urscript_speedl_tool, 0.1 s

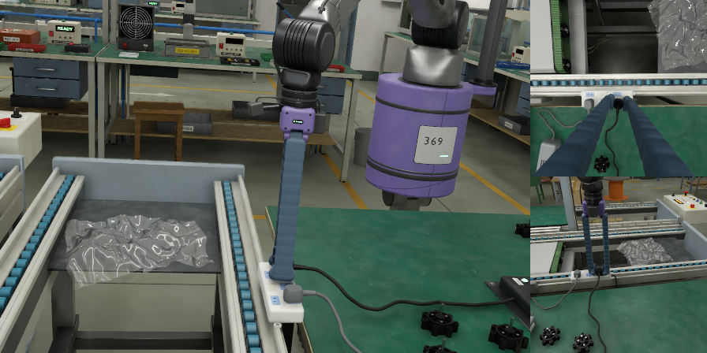R 76 519 1050, 0 100 0, 1 0 100, 28. Camera 613, 3 32 95, 100 -8 0

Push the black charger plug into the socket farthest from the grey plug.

speedl(in_tool([0.000, 0.000, 0.000, 0.00, 0.00, 0.00]), a=5)
rq_move(229)
